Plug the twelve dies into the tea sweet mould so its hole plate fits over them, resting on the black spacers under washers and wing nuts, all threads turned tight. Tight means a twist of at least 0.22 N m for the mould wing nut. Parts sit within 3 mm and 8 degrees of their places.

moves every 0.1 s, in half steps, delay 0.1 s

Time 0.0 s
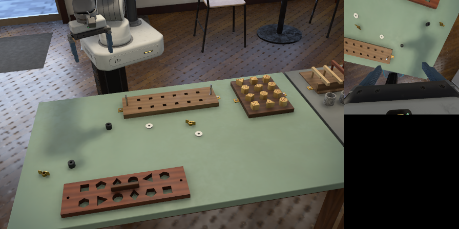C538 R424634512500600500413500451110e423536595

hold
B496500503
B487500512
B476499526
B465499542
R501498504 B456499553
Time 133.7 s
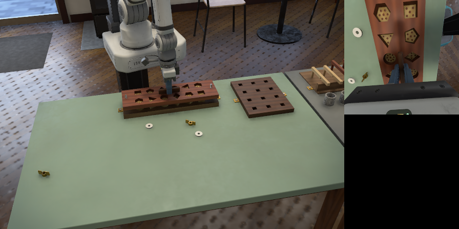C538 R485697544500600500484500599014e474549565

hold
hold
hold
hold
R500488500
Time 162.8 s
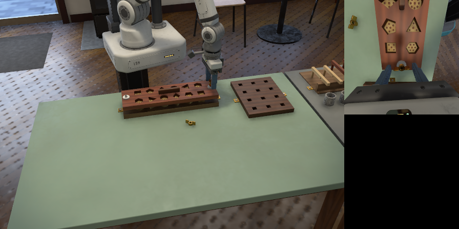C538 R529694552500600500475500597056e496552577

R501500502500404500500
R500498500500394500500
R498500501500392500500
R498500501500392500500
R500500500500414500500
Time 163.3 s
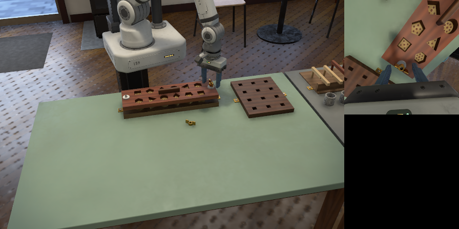C538 R529694552500600500415500552056e497552577

R500500500500454500500
R500500500
hold
hold
R489500497500488500500
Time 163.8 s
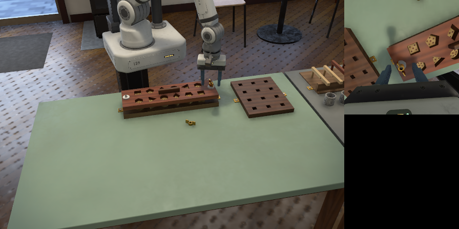C538 R529694552500600500401500515056e496552577

R476500490500474500500
R467500472500466500500
R467500458500466500500
R461500468500466500500
R456500492500466500500
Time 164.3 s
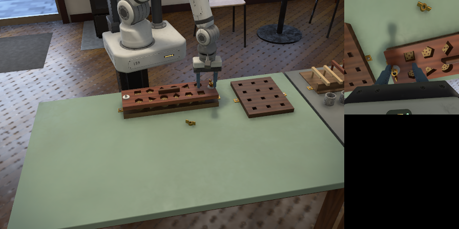C538 R524694547500600500400500494056e493552574

R461500522500466500500
R477500540500466500500
R501500546501466502500
R524500537501464502500
R545500512500466500500
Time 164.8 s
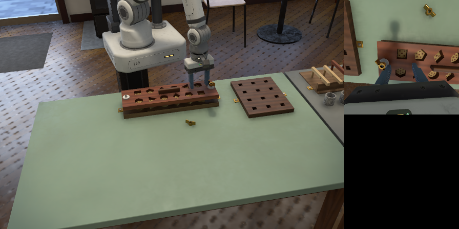C538 R517694551500600500406500465056e491550575

R554500486500466500500
R548500458500466500500
R535500442500466500500
R509500439499466498500
R484500453499466498500
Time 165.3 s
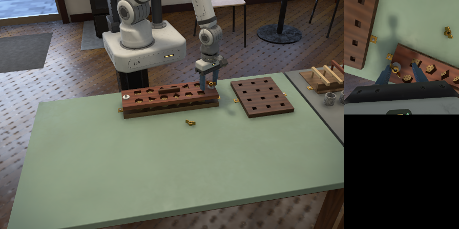C538 R527694547499600500421500438056e495553574

R464500477500466500500
R454500501500466500500
R464500525500466500500
R479498542498466501500
R509498543499466502500
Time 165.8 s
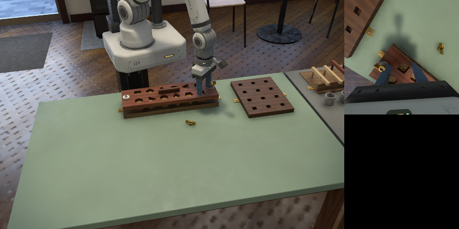C538 R520694542501600500443501418056e491553571

R537500533501466502500
R558502512502464501500
R566502489500464500500
R555500467499466498500
R534500454499468498500
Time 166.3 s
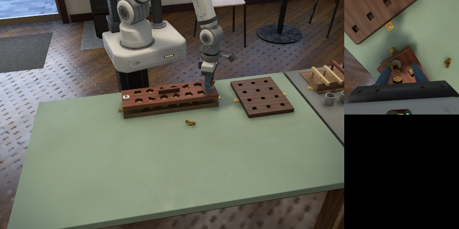C538 R529695548499600500472500404056e497554574

R501500454500468500500
R476500461500466500500
R457500483500466500500
R454500507500466500500
R470500532500466500500
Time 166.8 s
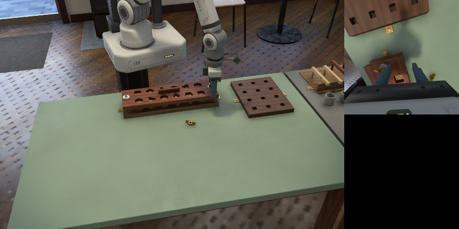C538 R529695539500600500501500400056e495556570

R493500546500466500500
R523500549500466500500
R546500541500466500500
R563500521500466500500
R565500499500466500500
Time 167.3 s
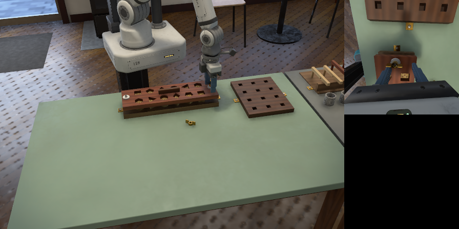C538 R529695548500600499531499405056e497554575

R547500476502466499500
R520500461502466499500
R491500457499466498500
R469500465499466498500
R460500491499466498500
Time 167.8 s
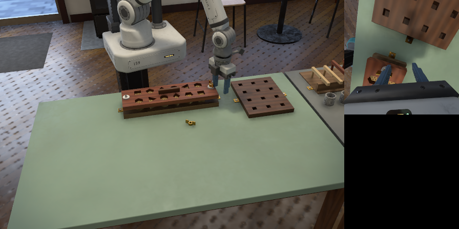C538 R538695543500600500558500419056e500557572

R463500517500466500500
R481500541500466500500
R493500552501466502500
R492498548500466500500
R488498535500464500500
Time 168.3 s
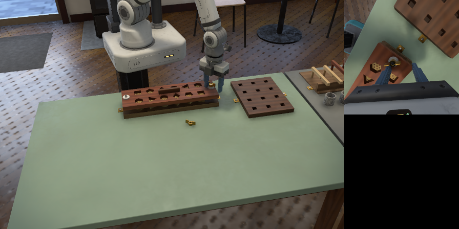C538 R531695547500600500580500440056e498555574

R487500519500454500500
R493502506500448500500
R501500502500464500500
hold
R500498500500498500500
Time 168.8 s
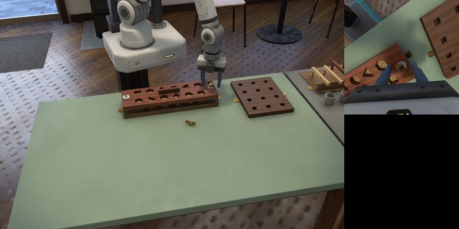C538 R529695552500600500596500473056e497553576

R500500500
R500500500500500500460
R500500500500500500460
R500500500500500500460
R500500500500500500460
R500500500500500500460
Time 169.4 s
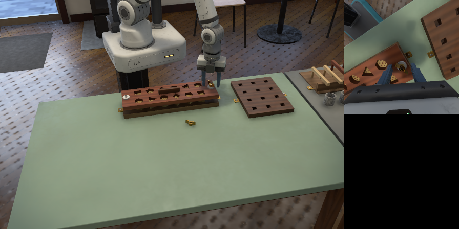C538 R529695552500600500597500474045e497553576

R498500501500500500464
hold
hold
hold
hold
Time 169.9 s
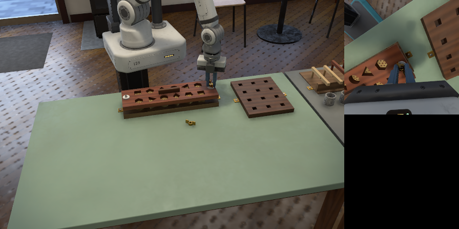C538 R529695552500600500597500474015e497553576

R500498500500508500500
R498498501500544500500
R498498501500584500500
R498498501500606500500
R498498501500610500500
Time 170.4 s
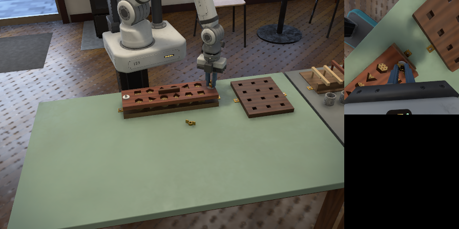C538 R529695552500600500585500448015e497553576

R500498500502610499500
R500498500502608499500
R500498500500596500500
R500498500500582500500
R500498500500576500500
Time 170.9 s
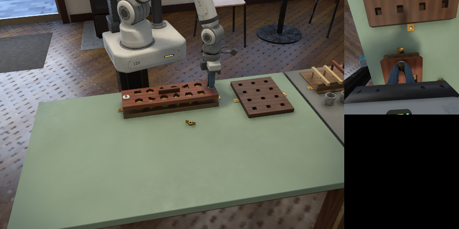C538 R529695552500600500509500400015e497553576

R500498500500572500500
R498498501500548500500
hold
hold
hold
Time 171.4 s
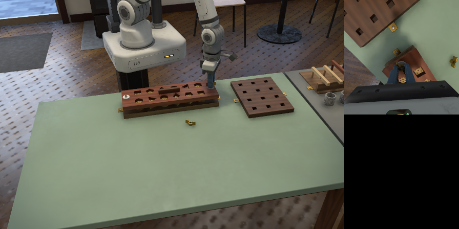C538 R529695552500600500464500407016e497553576

R498498501500504500518
hold
hold
hold
hold
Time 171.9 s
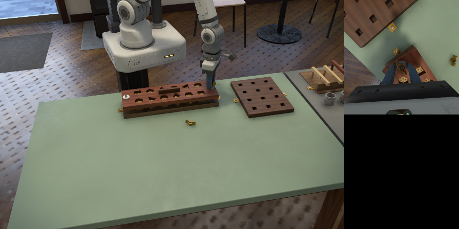C538 R529695552500600500463500407034e497553576

hold
R500486500
R500462500
R500446500
R500446500
R500460500
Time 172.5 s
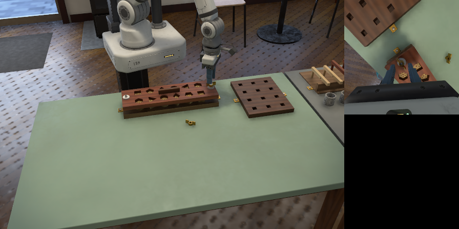C538 R529687552500600500463500407034e493549579

hold
hold
hold
hold
B496500495
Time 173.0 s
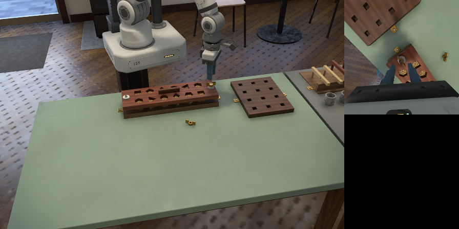C538 R529684552500600500463500407034e490547582

B486500481
R501498502 B474501463
B464501446
R498498501 B463500439
B469500439
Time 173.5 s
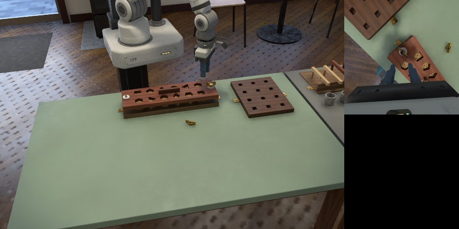C538 R521684558500600500457500410034e485547588

B482500450
hold
hold
hold
R501498504
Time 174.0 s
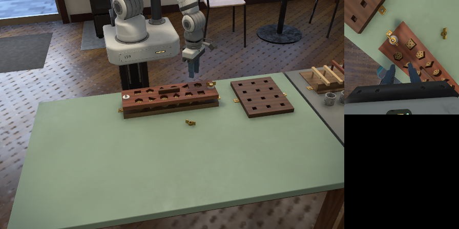C538 R511684556500600500449500414034e477547592

hold
R502500501
hold
hold
hold
R499500482500512500522 B500500500
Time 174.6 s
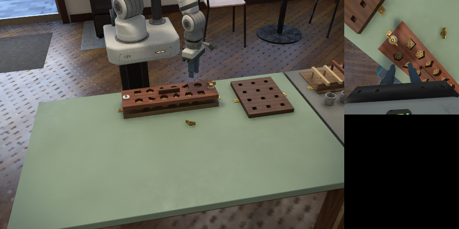C538 R511684556500600500449500414034e477547592

R495500462500524500500
R492500444500534500500
R492500440500540500500
R494500437500542500500
R492500438500540500500
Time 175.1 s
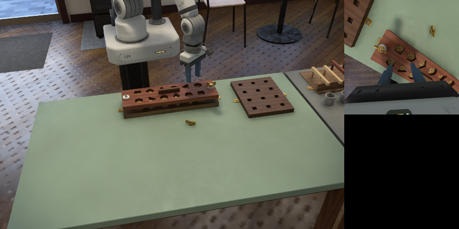C538 R510684547500600500432500427053e476549587

R491500436500540500500
R491500436500540500500
R493500435498540501500
R494500437498540501500
R494500439498540501500
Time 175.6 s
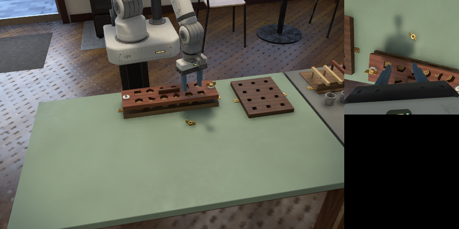C538 R508684530500600501410500456056e475554578

R492502440500542500500
R494508443500542500500
R493514450500540500500
R494520458498540501500
R494526466498540501500
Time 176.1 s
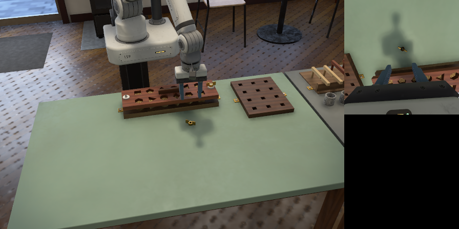C538 R507685515500600501400500491056e475559570

R496536474500540500500
R498542480499540498500
R498550486499540498500
R498554492500540500500
R499552498500532500500
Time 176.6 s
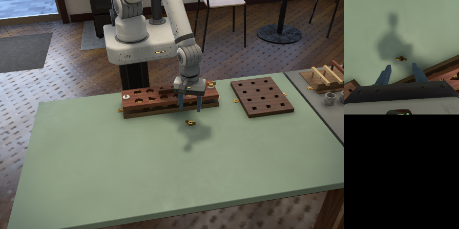C538 R506695509500600500404500527056e477567563

R502542499498520501500
R501524502498510501500
hold
R498500501
hold
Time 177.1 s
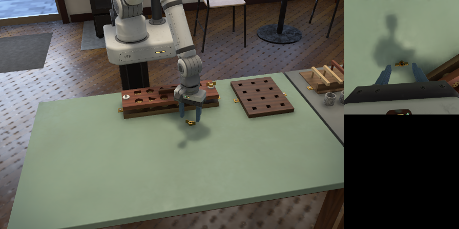C538 R506704508500600500410500543056e479572559

hold
hold
R501512502500498500500
R501524502502496499500
R501530502502496499500
R500526500
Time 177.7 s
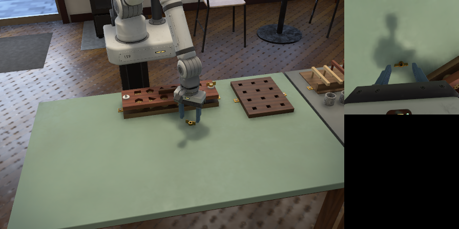C538 R506706509500600500409500542056e479574558

R501522502
R501520502
hold
hold
R500500500
